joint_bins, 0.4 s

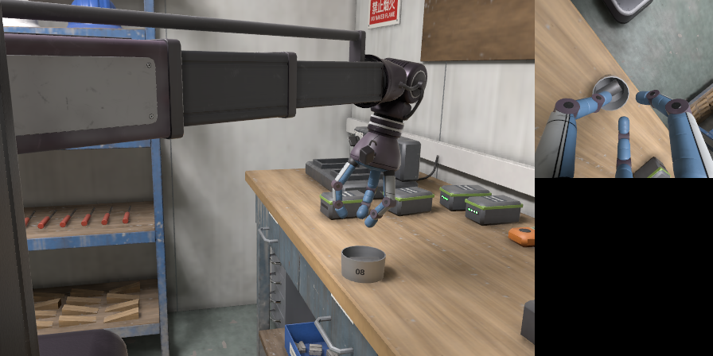R joints 57 156 189 9 -101 -80, 480 -600 970, 3 25 -97, 92 38 12, 41, tips 0 -29 147, 24 14 147, -25 14 147. Torso joints 728. Camera -320 -255 1231, 95 -21 -22, -21 -98 0

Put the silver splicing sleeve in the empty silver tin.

127 127 127 126 130 128 75 128 128 128 128 128 128 128 128 128 150
